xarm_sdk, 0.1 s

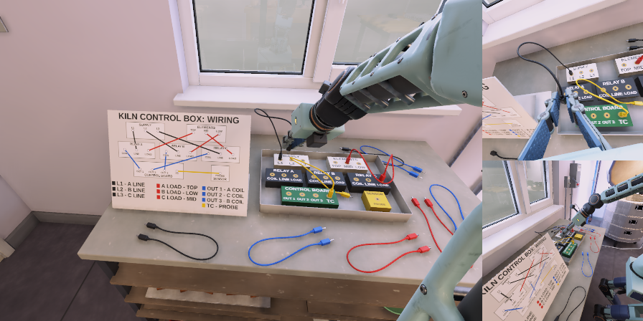R 557 49 208, 59 21 -78, 17 -98 -14, 15. Base. Camera 5 142 588, 77 6 -63, 8 -100 0
arm.set_servo_cartesian([556.8, 48.5, 207.6, -169.8, -37.4, 3.6])
arm.set_gripper_position(91)
base.move(0.0, 0.0, 0.0)

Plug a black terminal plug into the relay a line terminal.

arm.set_servo_cartesian([589.6, 47.0, 168.3, -174.2, -44.6, 0.3])
arm.set_gripper_position(0)
base.move(-0.2, -0.2, 0.0)
